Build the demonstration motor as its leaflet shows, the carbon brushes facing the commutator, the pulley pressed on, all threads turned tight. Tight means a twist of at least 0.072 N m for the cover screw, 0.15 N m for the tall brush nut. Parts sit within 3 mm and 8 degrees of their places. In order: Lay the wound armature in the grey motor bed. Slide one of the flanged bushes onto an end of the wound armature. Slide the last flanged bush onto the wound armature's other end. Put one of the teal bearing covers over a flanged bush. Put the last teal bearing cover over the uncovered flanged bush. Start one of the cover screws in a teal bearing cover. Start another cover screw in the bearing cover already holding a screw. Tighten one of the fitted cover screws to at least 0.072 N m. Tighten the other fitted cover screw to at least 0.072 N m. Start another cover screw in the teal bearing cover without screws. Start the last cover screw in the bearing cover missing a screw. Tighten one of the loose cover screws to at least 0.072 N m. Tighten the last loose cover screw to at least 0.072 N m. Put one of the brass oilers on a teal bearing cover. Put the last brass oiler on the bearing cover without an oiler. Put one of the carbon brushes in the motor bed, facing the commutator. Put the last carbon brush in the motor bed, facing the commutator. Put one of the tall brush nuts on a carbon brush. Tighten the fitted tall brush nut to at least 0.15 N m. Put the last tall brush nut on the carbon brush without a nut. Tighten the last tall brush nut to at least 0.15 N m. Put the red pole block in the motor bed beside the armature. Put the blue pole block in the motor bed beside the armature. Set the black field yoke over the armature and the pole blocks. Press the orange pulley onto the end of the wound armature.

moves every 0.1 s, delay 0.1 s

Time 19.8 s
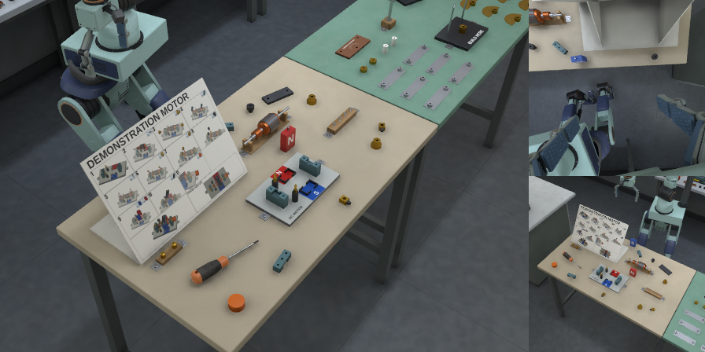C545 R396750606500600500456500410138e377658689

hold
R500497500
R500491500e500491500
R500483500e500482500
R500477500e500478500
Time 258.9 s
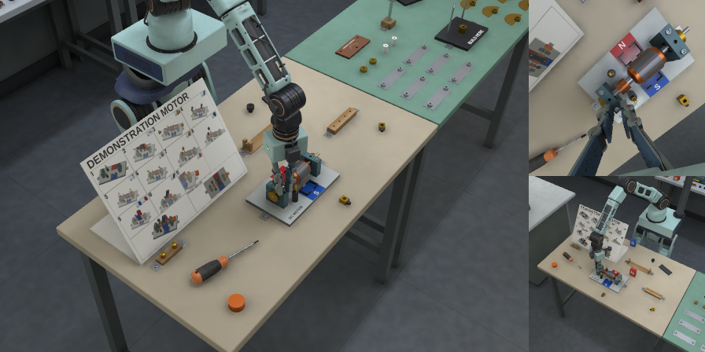C545 R510804546499600501590500543016e464676592

hold
R500500500500512500484
R500501500500526500500
R500501500500540500500
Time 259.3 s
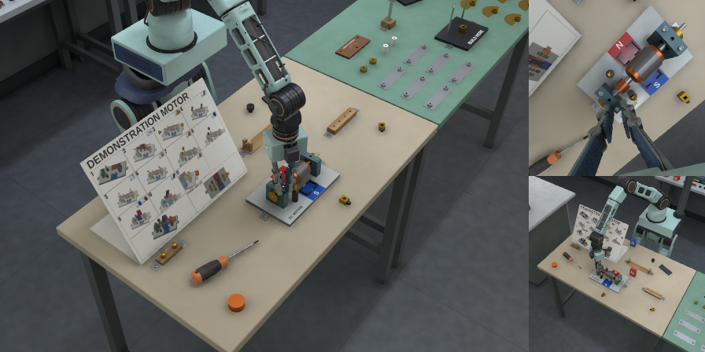C545 R510804546500600501595500532014e464676592

R500500500500552500500
R500500500500557501500
R500500500500558501500
R500500500500558500500
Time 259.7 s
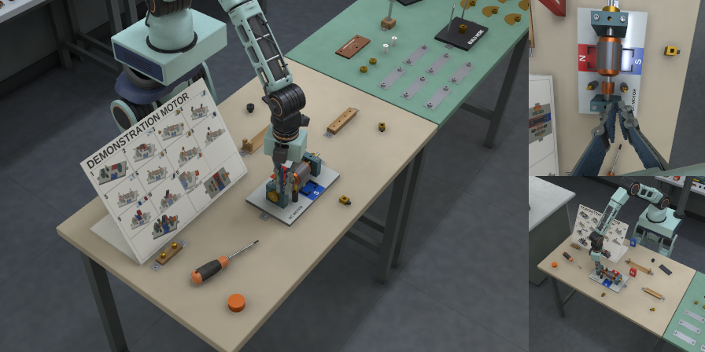C545 R511804546500600501590501456008e470676596

R499500500500558500500e519500514
R499500500500558501500
R499500500500558501500
R499500500500559501500
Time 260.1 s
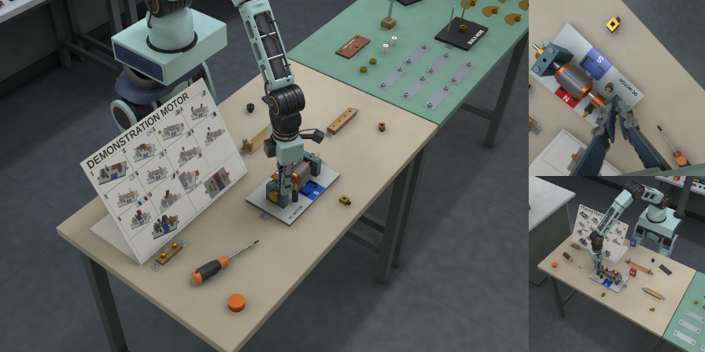C545 R511804545500600501512501401008e479676603

R499500500500558501500
R499500500500557501500
R499500500500558500500
R499500501500558500500
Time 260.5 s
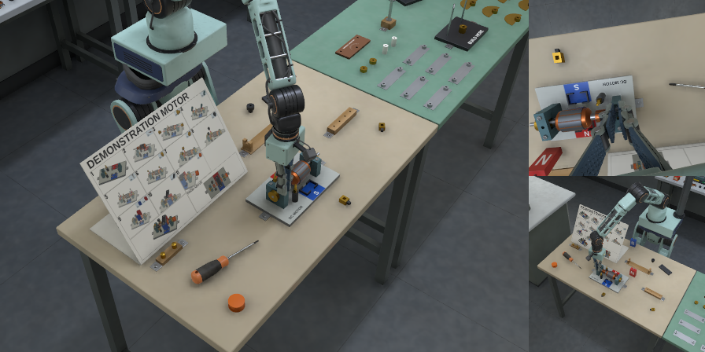C545 R511804545500600501439501421008e484677606

R500500501500557501500
R500500501501557500500e517509512
R500500501500557500500
R500500501500558501500
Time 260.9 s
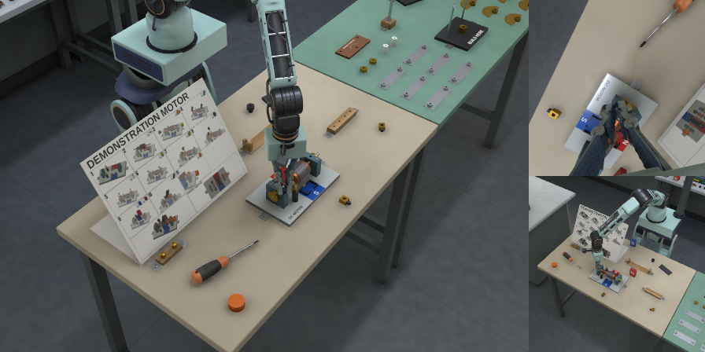C545 R510804545500600501400500507008e493681612

R500500501500558500500
R500500501500558500500
R500500501500557500500
R501500501500557500500e515513511
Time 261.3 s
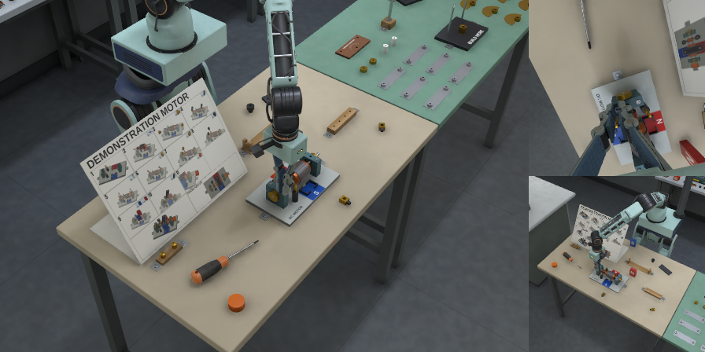C545 R510804545500600501433500575008e497684616

R501500500500558500500
R501500500500557500500
R501500500500558500500
R501500500500559500500
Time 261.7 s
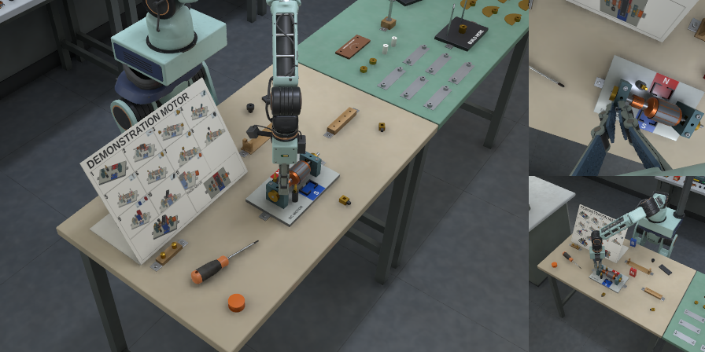C545 R510804545500600501515499599008e503689620

R501500500500554500500e511515508
R501500500500533500500
R501500500500511501500
hold
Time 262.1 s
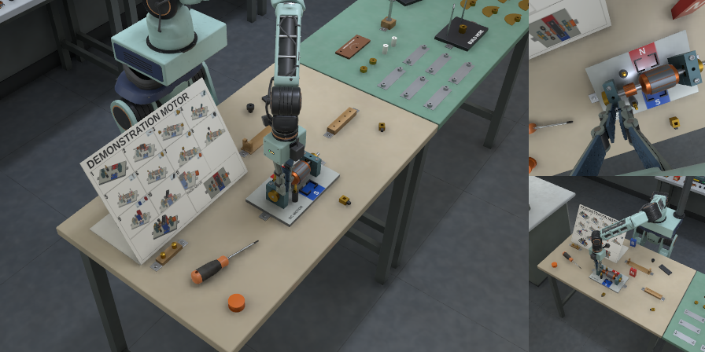C545 R510804545500600501571499571008e507695623

hold
R501499500500487499510
R501499500500474499508
R501499500500460500500
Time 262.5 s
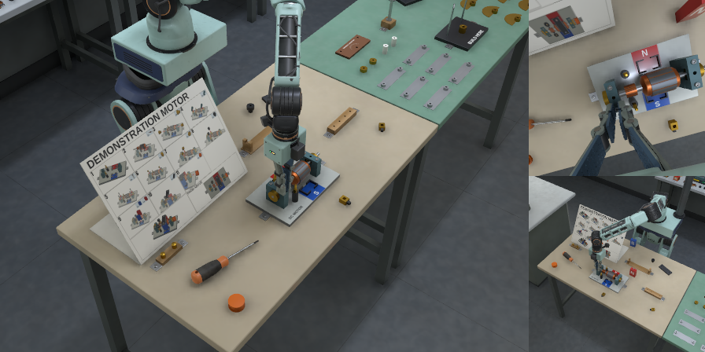C545 R510804545500600501562499578010e507694623

R500499499500447500500
R499500499500443500500e490488492
R499500500500442500500
R500500501500442500500
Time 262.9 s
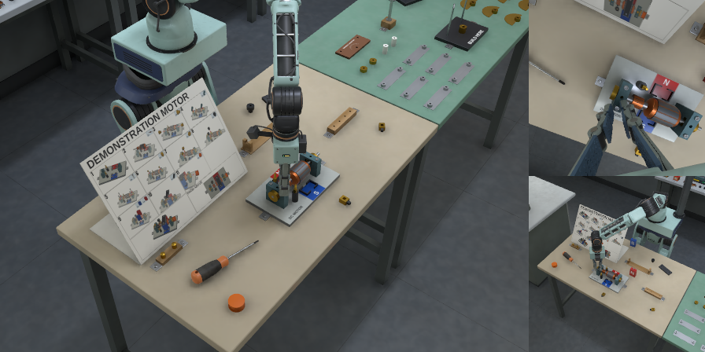C545 R510804545500600501489499599016e503689620

R499500500500442500500
R499500500500443500500e488490491
R500500500500442499500
R500500500500442499500
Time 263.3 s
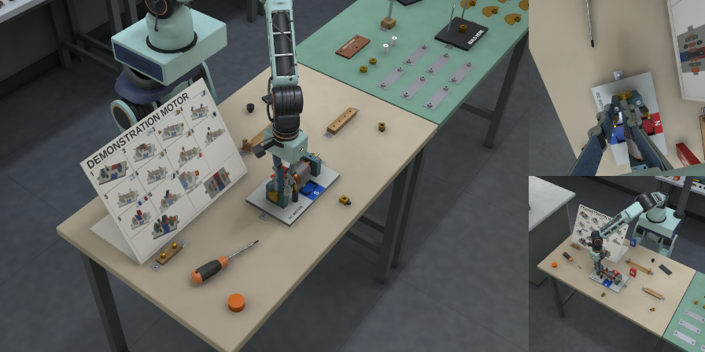C545 R510804546500600501410500544016e496683615

R500500499500443500500
R500500500500443500500
R500500500500443500500e487494490
R500500500500443500500
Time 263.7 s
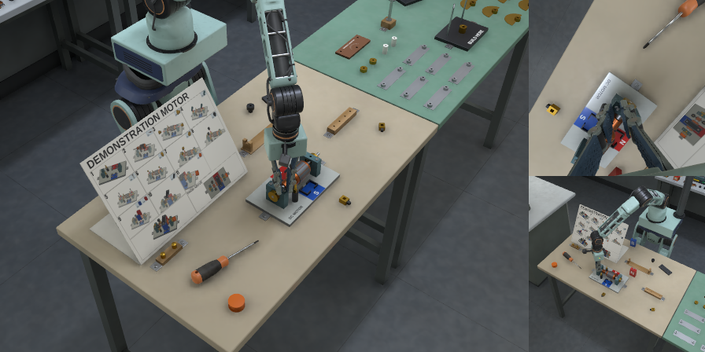C545 R510804545500600500409500459016e489679610

R500500501500442500500
R500500500500443500500
R500500500501442500500
R500500500501442500500
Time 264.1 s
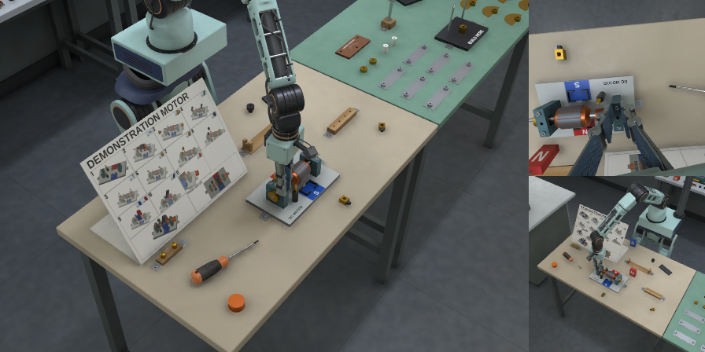C545 R510804546500600501463501407016e484677606

R500500500500443500500
R500500500500442499500e486497490
R500500500500442499500
R500500500500443500500
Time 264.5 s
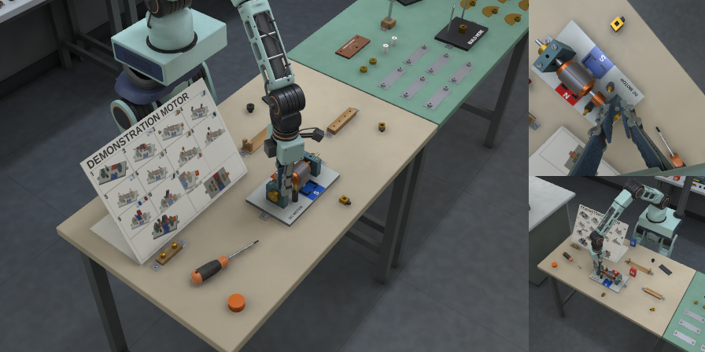C545 R510804546500600501548501413016e477676601

R500500500500443500500
R500500500500442500500
R499501500500443500500
R499501500501442499500
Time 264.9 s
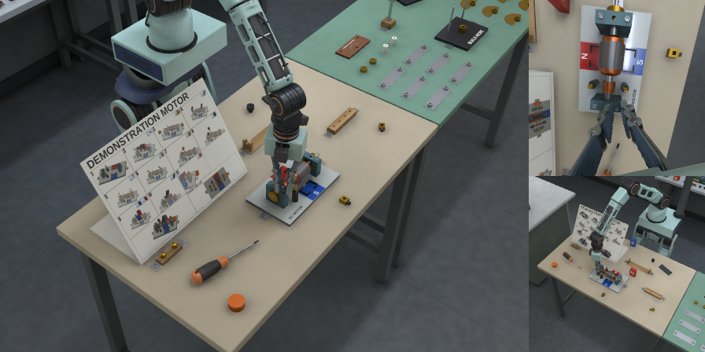C545 R510804546499600500598501482016e470675596

R500501500501448499500
R500501500500467500500
hold
R501501500500499500500
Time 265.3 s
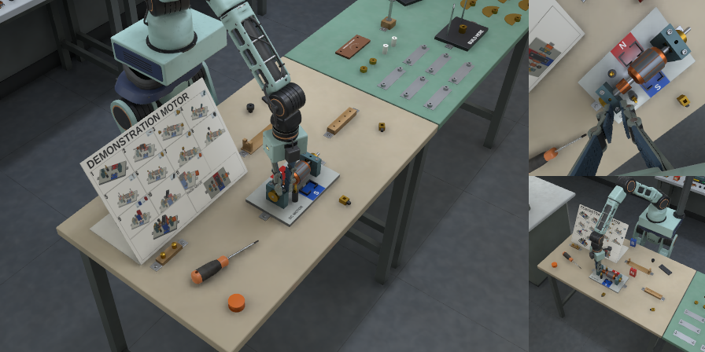C545 R510804546499600501590500543016e464677591

hold
R500501500500502500492
R500501500500512500492e506499504
R500501500500524500487
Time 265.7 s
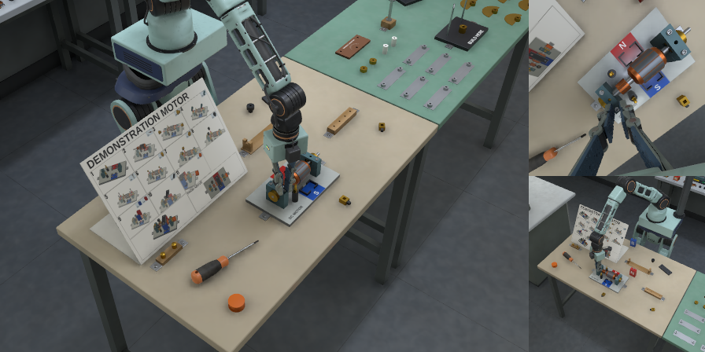C545 R510804546499600501592500540009e464677591

R500501500500540500500
R500501500500552500500
R500500500500556500500
R500500500500557501500
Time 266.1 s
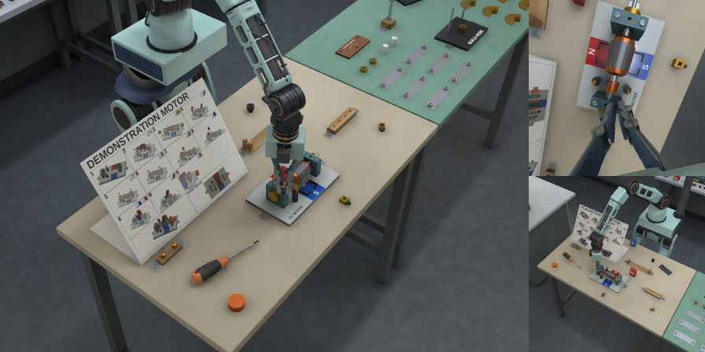C545 R511804546500600501597500476008e468676595

R499500500500557501500e519500513
R499500500500558500500
R499500500500558501500
R499500500500559501500
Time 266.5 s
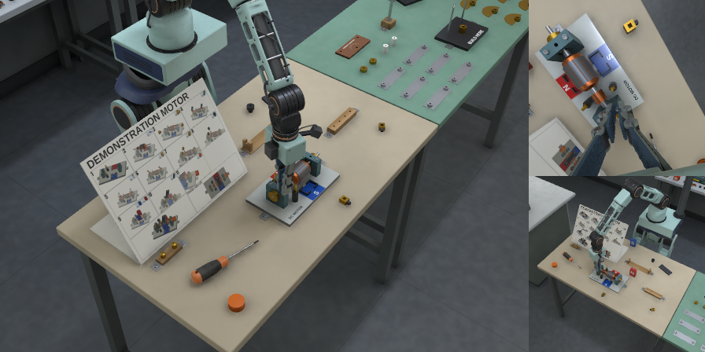C545 R511804546501600501543501410008e475675600

R499500500500557501500
R499500500500557501500
R499500501500558501500e520506514
R499500501500557501500
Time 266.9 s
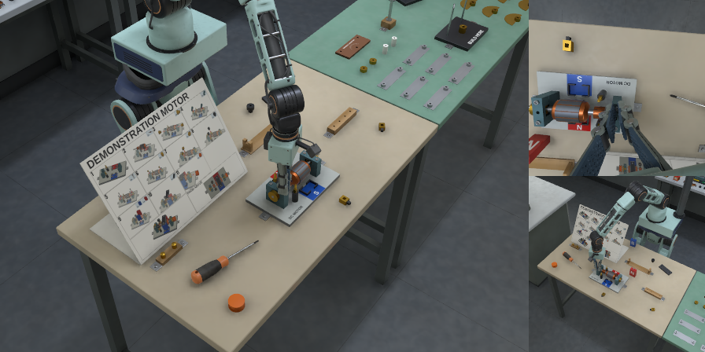C545 R511804545501600501457501410008e482677605

R499500501500557501500
R499500501500557501500
R499500501500557500500
R500500501501557500500
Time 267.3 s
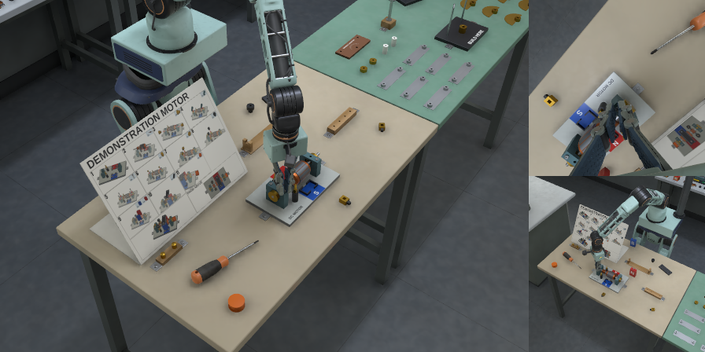C545 R510804545500600500401500485008e491680611

R500500501501558501500e517511512
R500500501500557501500
R500500501500558501500
R500500501500558500500
